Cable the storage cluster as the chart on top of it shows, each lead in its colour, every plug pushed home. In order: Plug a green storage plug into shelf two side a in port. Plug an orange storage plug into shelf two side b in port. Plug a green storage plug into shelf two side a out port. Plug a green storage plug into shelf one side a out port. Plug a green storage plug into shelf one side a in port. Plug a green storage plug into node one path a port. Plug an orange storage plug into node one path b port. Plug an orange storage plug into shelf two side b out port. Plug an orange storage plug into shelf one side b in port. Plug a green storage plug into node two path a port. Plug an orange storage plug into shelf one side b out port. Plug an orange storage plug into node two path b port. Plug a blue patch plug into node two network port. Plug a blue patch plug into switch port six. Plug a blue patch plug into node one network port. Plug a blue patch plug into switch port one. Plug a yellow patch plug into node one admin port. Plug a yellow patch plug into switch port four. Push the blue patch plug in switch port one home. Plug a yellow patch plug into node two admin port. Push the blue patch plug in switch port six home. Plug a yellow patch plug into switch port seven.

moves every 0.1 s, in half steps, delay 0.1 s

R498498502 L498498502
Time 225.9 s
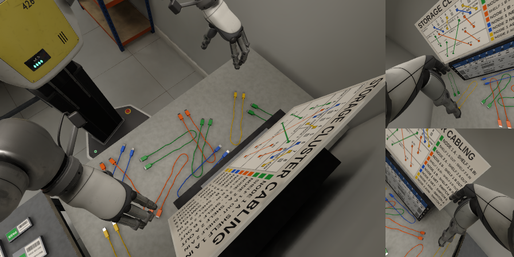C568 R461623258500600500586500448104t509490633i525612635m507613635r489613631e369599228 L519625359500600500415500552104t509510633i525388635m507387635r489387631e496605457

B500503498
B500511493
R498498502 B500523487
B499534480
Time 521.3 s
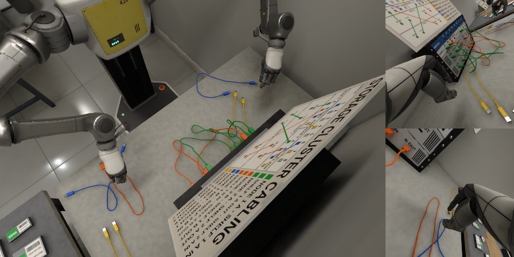C568 R424708284471593477536488407015t515529634i516572636m507547580r489543571e361614295 L573692381493597476511525596011t515469634i516430635m507453580r489457571e556604486

R472532528502568530500e616518486
R472532526506568530500e606518494
R472532524510568528500
R470534524514568526500e560530499
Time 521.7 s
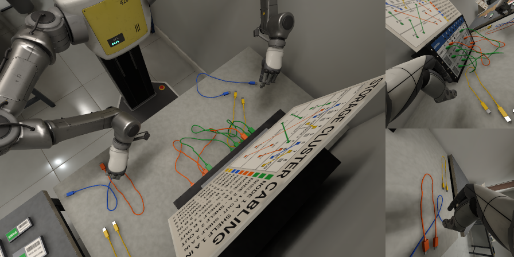C568 R417713289449586496495493400015t515529634i516572636m507547580r489543571e377617294 L573692381493597476511525596011t515469634i516430635m507453580r489457571e556604486

R470534524516564522500e558514503
R472530522516560518500e544512503
R478524518514548512500
R484518514512534508500
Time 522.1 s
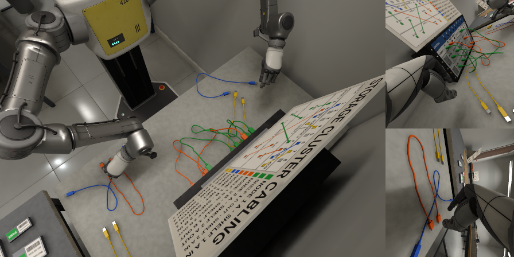C568 R410720296442575531450497413015t515529634i516572636m507547580r489543571e388620294 L573692381493597476511525596011t515469634i516430635m507453580r489457571e556604486

R488510508508520504500
R494504504
R498500502502502500500
hold
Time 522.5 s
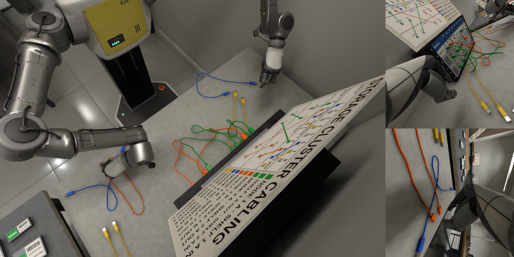C568 R408722298446571545436500423015t515529634i516572636m507547580r489543571e388623294 L573692381493597476511525596011t515469634i516430635m507453580r489457571e555604486

R500500500500500500500
hold
R492510504
R484526512500502500500
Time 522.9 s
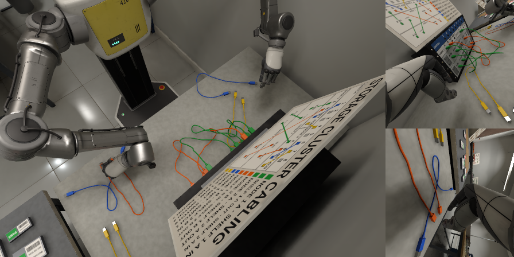C568 R409722298446571545436500423015t515529634i516572636m507547580r489543571e388623294 L573692381493597476511525596011t515469634i516430635m507453580r489457571e556604486

R478542518500504500500
R472554522498506498500
R476554518
R486544510500502500500
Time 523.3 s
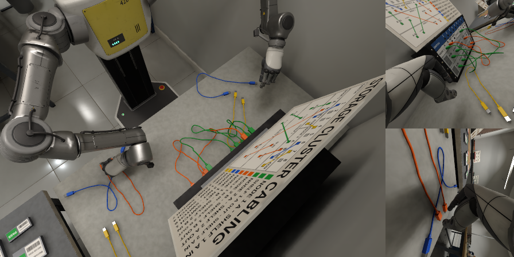C568 R405731301447571546434500425015t515529634i516572636m507547580r489543571e387629293 L573692381493597476511525596011t515469634i516430635m507453580r489457571e556604486

R494528504
R498512500
hold
hold
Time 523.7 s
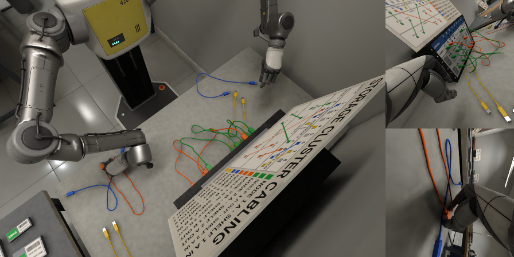C568 R403737303447570547433499425014t515529634i516572636m507547580r489543571e388634294 L573692381493597476511525596011t515469634i516430635m507453580r489457571e556604486

hold
Rt501503500i501496500
Rt501505500i501494500
hold
Rt501506500i501493500
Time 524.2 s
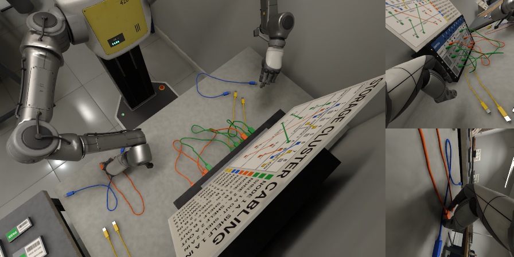C568 R403737303447570547433499425014t515529634i516572636m507547580r489543571e388634294 L574692381493597476511525596011t515469634i516430635m507453580r489457571e556604486

Rt501507499i501491499
Rt501508499i501490499
Rt502508499i502489499
Ri502488498
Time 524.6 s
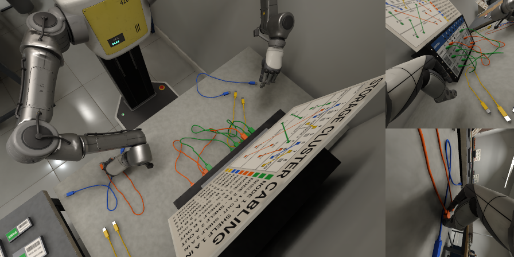C568 R403737302447571547433499425012t515531635i516571637m507547580r489543571e388634294 L574692381493597476511525596011t515469634i516430635m507453580r489457571e556604486

Rt501507499i502487498
Rt501507499i502486498
Ri502486498
Rt501507499
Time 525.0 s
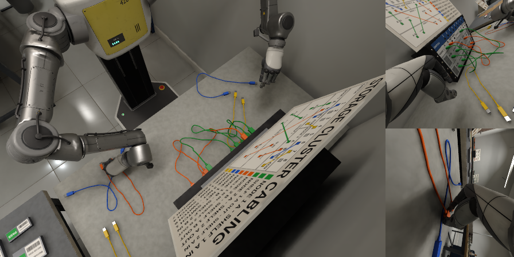C568 R403736302447571547433499425007t516534635i516568638m507547580r489543571e388634294 L573692381493597476511525596011t515469634i516430635m507453580r489457571e556604486

Rt501504499
Rt501513496i503480494m500500499r500500499
Rt502523492i505471489m500500496r500500497
Rt504531487i507464484
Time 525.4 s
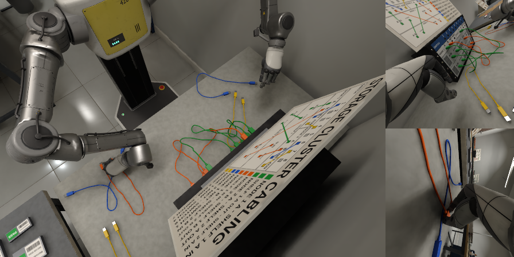C568 R403736302447571547433499425005t516535635i516565638m507547580r489543571e388634293 L573692381493597476511525596011t515469634i516430635m507453580r489457571e556604486

R498500504t503529488m500500496r500500497
R498488504t503528488i507464484m500500497r500500497
R498476504t503528489m500500497r500500497
R498468502t502522493i505473490m500500497r500500497
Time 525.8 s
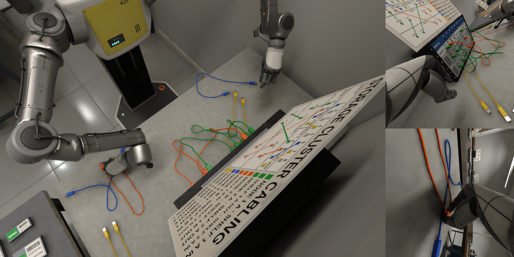C568 R403736303447571547433499425003t516536634i517563637m507547575r489543567e388633293 L574692381493597476511525596011t515469634i516430635m507453580r489457571e556604486

R498476500t501514496i503481494m500500497r500501497
R498488500t501515496m500500497r500501497
Rt502517495m500500497r500501497
Rt502517495m500500497r500501498
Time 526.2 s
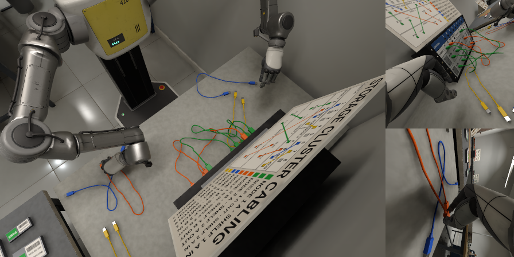C568 R403731303447571547433500425005t516534635i517563637m507547572r489544563e386630293 L573692381493597476511525596011t515469634i516430635m507453580r489457571e555604486

hold
R498490502t503520494i504479493m500501498r500502499e504492500
R498472502t503521493i504478492e498478500
R508460502500492498500t503521493m500502499e506468502
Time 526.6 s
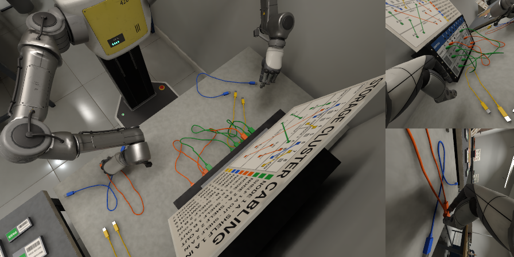C568 R403730303447571547433500425005t516534635i517563637m507547569r489545561e386629293 L573692381493597476511525596011t515469634i516430635m507453580r489457571e556603486

R522458500500478498500t502521494i502477492e518474504
R538458497500462500500t503521493
R552460497500448502500
R562460497500438502500
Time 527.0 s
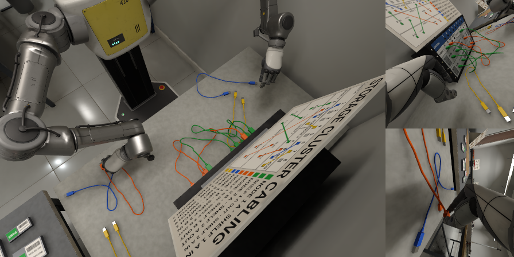C568 R408722302441571538446500416005t516535635i517563637m507549568r489547561e389622294 L573692381493597476511525596011t515469634i516430635m507453580r489457571e556604486

R566458497498432500500t504524492i505474490
R566456497498430500500t504527490i506470488
R564456497500430500500t504531488i506467486e534466514
R562458495500430498500t505534485i507464483e522462512
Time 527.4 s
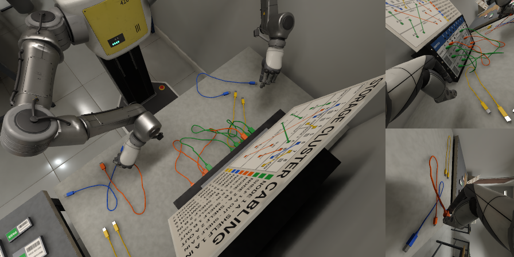C568 R424711299429571500499499400005t516535635i517563637m507549568r489547561e400614297 L574692381493597476511525596011t515469634i516430635m507453580r489457571e556604486

R562460495500430498500t505537483i508461480e512464510
R562460495500432498500t506538482i508460479e502464508
R560460495500432498500t506537483e494464508
R558458493500430498500t505537483e480462506
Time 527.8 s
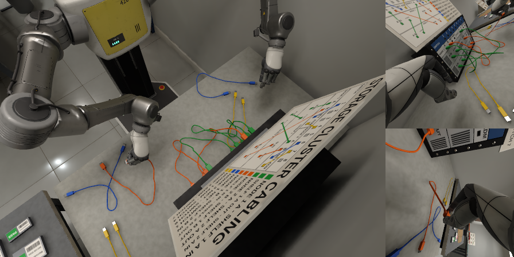C568 R436704297437571469543499410004t516536635i517563637m507549568r489547561e401608298 L573692381493597476511525596011t515469634i516430635m507453580r489457571e556604486

R556460493500430498500t505537483e454478495
R556464493500430498500t505537483e426508483
R556468489500430498500t505537483e414520481
R554476487500430498500t505537483e410526483
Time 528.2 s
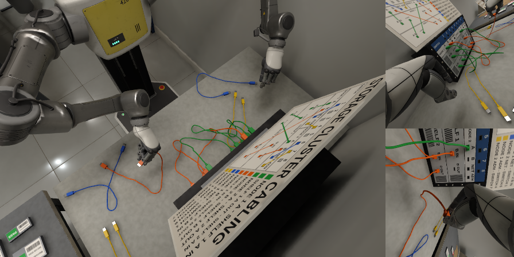C568 R451695295461571441582499443004t516536635i517563637m507549568r489547561e393604298 L574692381493597476511525596011t515469634i516430635m507453580r489457571e556604486

R554482487500430498500t506537483e416518489
R554492485500430496500t506537483e428510495
R556504483502430496500t506537483e440510497
R556514483502428498500t506537483e452522497
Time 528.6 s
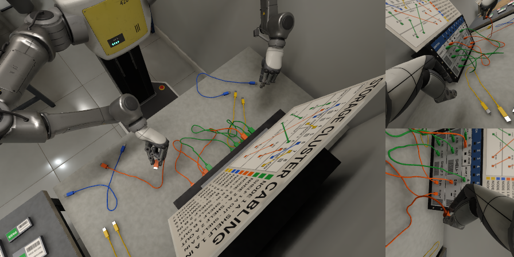C568 R465691292495570429600499492004t516536635i517563637m507549568r489547561e377606296 L573692381493597476511525596011t515469634i516430635m507453580r489457571e556604486

R556522481502428498500t506537483e462538495
R554526481502432498500t506537483
R550528481504436498500t506537483
R546526473504446498500t506537483
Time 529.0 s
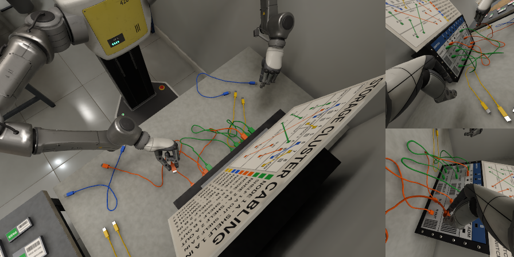C568 R480695289531570436591498542004t516536635i517563637m507549568r489547561e370612295 L573692381493597476511525596011t515469634i516430635m507453580r489457571e556604486

R543522459502464500500t506537483
R539514455502482500500t506537483
R533508462t506537483
R520504474t506537483
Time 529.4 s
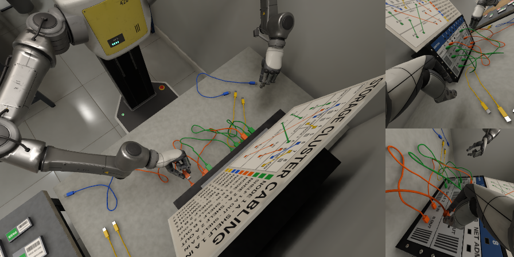C568 R491700283548571448575498566004t516535635i517563637m507549568r489547561e371628293 L573692381493597476511525596011t515469634i516430635m507453580r489457571e556604486

R508500490500500498500t505534485i507463482
Rt504527490i505471488m500500499r499500499
Rt504519494i504478492
R496498500t504520493
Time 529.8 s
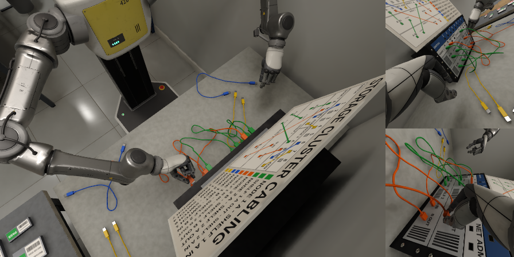C568 R494701279548571449574497567004t516535635i517563637m507549568r489547560e373631293 L573692381493597476511525596011t515469634i516430635m507453580r489457571e555604486

hold
Rm500500501
hold
hold
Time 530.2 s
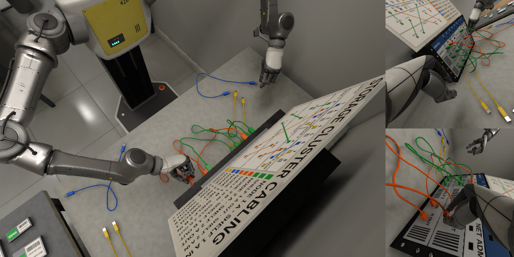C568 R494701279548571449574497567005t516535635i520563638m507549568r488547560e372631293 L573692381493597476511525596011t515469634i516430635m507453580r489457571e556604486

R498498498502502498500t505520494
R500496494506506496500t506520494
R500496494508506494500t506520494
R502496494506506494500t506521493
R504500492504504496500t506521493
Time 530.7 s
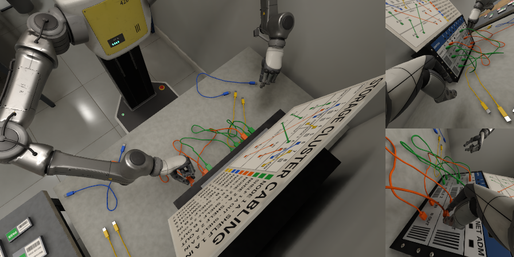C568 R494701278549572450577492564005t516535635i520563638m507549568r488547560e371634293 L573692381493597476511525596011t515469634i516430635m507453580r489457571e556604486

R508498490502502496500t507521493
R508500490t507521493
R506500492t507521493
R504498496t508521493
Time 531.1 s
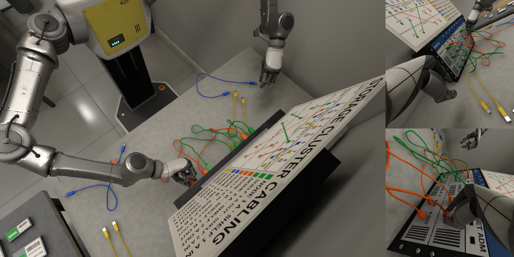C568 R496701276549571450577490563005t516535635i520563638m507549568r488547560e372637293 L573692381493597476511525596011t515469634i516430635m507453580r489457571e556604486

Rt508524491i501474490
Rt509528490i502471488
Rt509531487i503467485
Rt510533486i505464483
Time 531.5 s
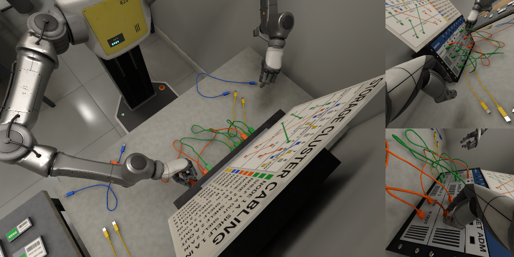C568 R496701276549571450577490563004t516536634i519563638m507549568r488547560e372637293 L573692381493597476511525596011t515469634i516430635m507453580r489457571e556604486

Rt510536483i507461481
Rt510538482i508460480
R500500494t510537482
R502500492t510537483
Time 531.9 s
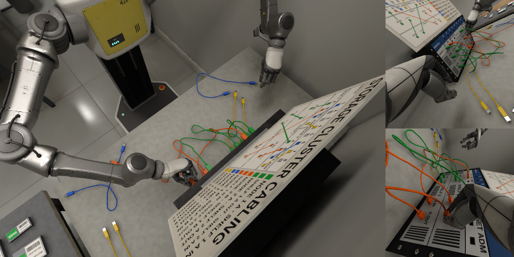C568 R496701276550571451577490563004t516536634i517563637m507549568r488547560e372637293 L573692381493597476511525596011t515469634i516430635m507453580r489457571e556604486

R506500488t510537483
R508502484t510537483
R508502482t510537483
Rt510537483
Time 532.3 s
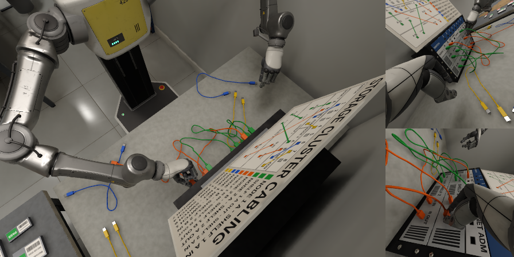C568 R497701275550572451577490563004t516537634i517563637m507549568r488547560e373637293 L573692381493597476511525596011t515469634i516430635m507453580r489457571e556604486

Rt504536484i508458478
Rt504536484
Rt504536484
Rt505536484i508458478
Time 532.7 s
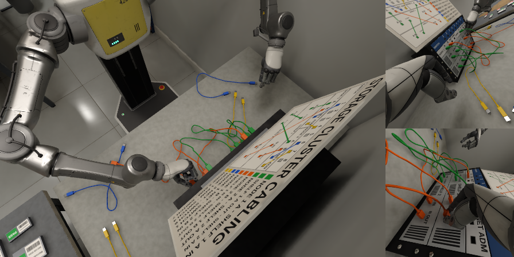C568 R497701275550572451577490563004t516536634i517563637m507549568r488547560e373638293 L573692381493597476511525596011t515469634i516430635m507453580r489457571e556604486

R504502484t505536484
R502502482t505536484
R504498482t504536484
R508496484t504536484
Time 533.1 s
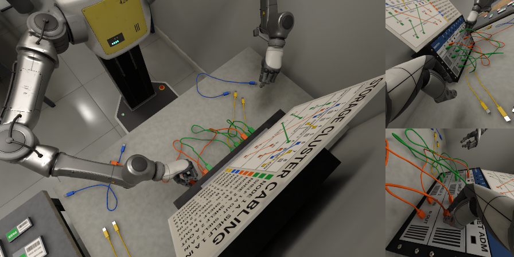C568 R497701275550572451577490563004t516536634i517563637m507549568r488547560e373638293 L573692381493597476511525596011t515469634i516430635m507453580r489457571e556604486

R510500488t504536484
R508504492t504536484
R506506490t505536483
R502508488t505536483
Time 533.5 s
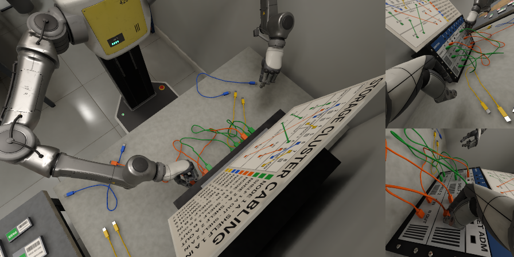C568 R497701274550572451577490563004t516536634i517563637m507549568r488547560e374638293 L573692381493597476512525596011t515469634i516430635m507453580r489457571e556604486

R500506486t504536483
R500502484t504536484
R502500486t504536484
R504498488t504535484
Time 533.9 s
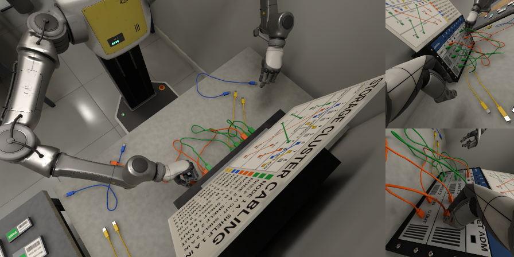C568 R497701274550572451577490563004t516536634i517563637m507549568r488547560e374638293 L573692382493597476511525596011t515469634i516430635m507453580r489457571e556604486

R504500488t504536484
R504502488t504536484
Rt504536484
R504502488t504536484
Rt504536484
Rt504536484
R502502490t504536484
R500500496t504536484
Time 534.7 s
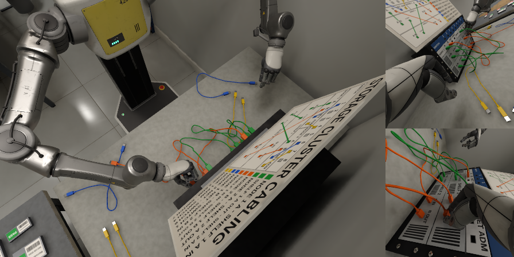C568 R497701274550572451577490563004t516536634i517563637m507549568r488547560e374638293 L573692381493597476511525596011t515469634i516430635m507453580r489457571e556604486

R496498502t504536484
R496498502t504536483
R496498502t504536483
Rt504537483
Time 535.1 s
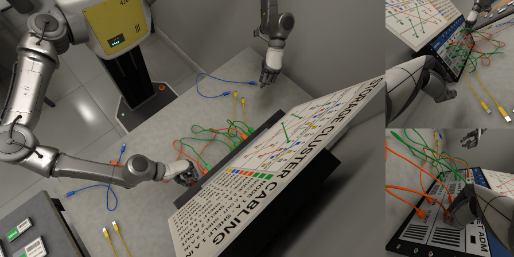C568 R497701275550571450577490563004t516536634i517563637m507549568r488547560e373637293 L574692381493597476511525596011t515469634i516430635m507453580r489457571e556604486

Rt504536483
Rt504536483
Rt504537483
Rt504537483
R494496502t504536483
Rt504537483
Rt504537483
Rt504537483
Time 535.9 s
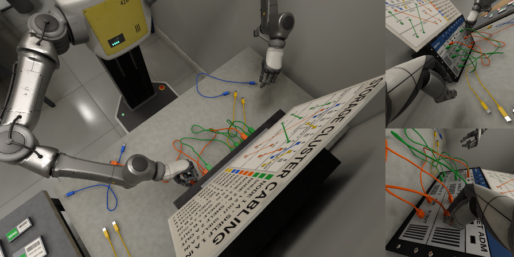C568 R497701275550571450577490563004t516536634i517563637m507549568r488547560e373637293 L574692381493597476511525596011t515469634i516430635m507453580r489457571e555604486

Rt504536483
Rt502519494i504477492
Rt500500501i500499500
Rt500499500i499501500
Ri499500500
Rt500500499i500500499
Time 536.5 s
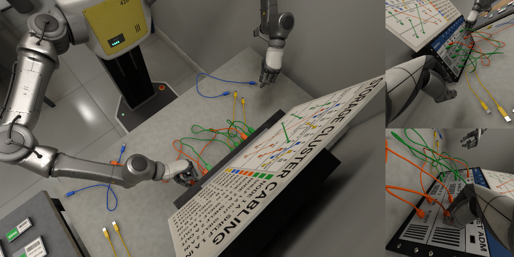C568 R497701275550571450577490563007t516534635i517566638m507549568r488547560e372637293 L573692381493597476511525596011t515469634i516430635m507453580r489457571e555604486

Rt500499499
Rt499496499i499504498m500500501r500500501
Rt499493500i498512498m500499505r500498505
Rt499494500i498511495m500500505r500499507
Rt500498500i499506497m500499506r501499506
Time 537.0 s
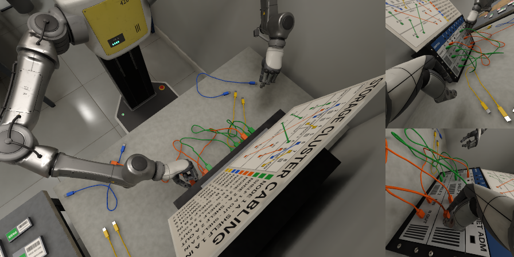C568 R497701275549571450577490563012t515531634i517568637m507549569r488546561e372637293 L573692381493597476511525596011t515469634i516430635m507453580r489457571e555604486

Rt500501500i500498500r501499506
Rt500503500i500495501m500497505r501499505
Rt501503500m500499504r500499504
Rm499499504
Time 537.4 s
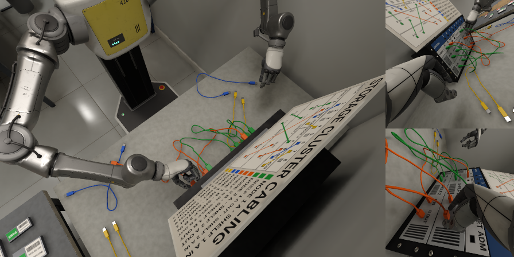C568 R497701275549571450577490563015t515529634i516573635m507547575r489544569e372637293 L573692381493597476511525596011t515469634i516430635m507453580r489457571e556604486

Ri500498500
Rm500501502
hold
Rm500501501
R492492508
R480482520
